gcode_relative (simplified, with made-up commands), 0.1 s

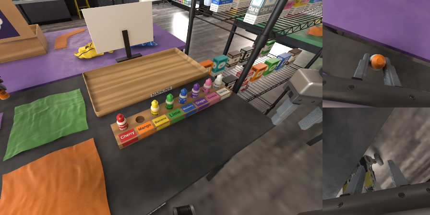R 266 -338 167, 0 0 -100, -35 -94 0, 49. L 630 585 66, 50 28 -82, 49 -87 0, 29. Base. Head -8 48. Camera 118 -11 428, 66 -9 -74, -14 -99 0

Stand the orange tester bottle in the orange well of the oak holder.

T2 G91 G1 X-0.9 Y-3.3 Z9.0 A0.0 B0.0 C0.0 S23.1
